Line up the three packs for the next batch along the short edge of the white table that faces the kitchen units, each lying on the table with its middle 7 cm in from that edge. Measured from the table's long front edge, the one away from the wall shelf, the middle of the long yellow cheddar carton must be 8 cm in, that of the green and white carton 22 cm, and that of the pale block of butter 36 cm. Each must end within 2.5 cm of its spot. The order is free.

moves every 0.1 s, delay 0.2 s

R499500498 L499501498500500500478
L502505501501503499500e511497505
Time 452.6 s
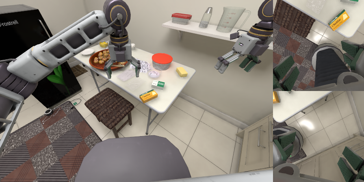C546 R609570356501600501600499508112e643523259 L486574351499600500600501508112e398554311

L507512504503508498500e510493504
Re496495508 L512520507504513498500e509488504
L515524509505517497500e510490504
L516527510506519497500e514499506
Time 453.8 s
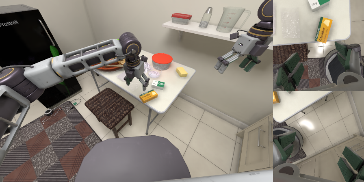C546 R609570356500600501600500508112e643522259 L503600362513598513586496448090e401558312

L517528510506519496500
L517527509506519496500
L517527510506518497500
L515525508506516497500
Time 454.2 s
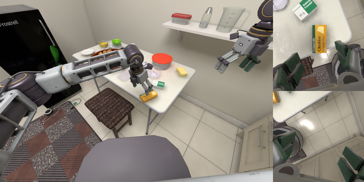C546 R609570356500600501600500508112e643522259 L510610366521597516571496429090e404564313

L512519506505513497500e516506504
L506512504503508498500e514501504
R499500497
hold
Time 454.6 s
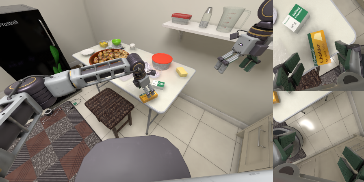C546 R609570356500600501600500508112e642522259 L517620370529594517551500414090e407568313

hold
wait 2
L499501498
L499501497
hold
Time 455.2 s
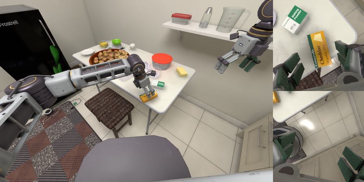C546 R609570356500600501600500508112e643522259 L517621371529594517550500414090e407568313

hold
L500502499
L504511500500501500500e515489506
L508520501500502499500e521470510
L508521503e526456511
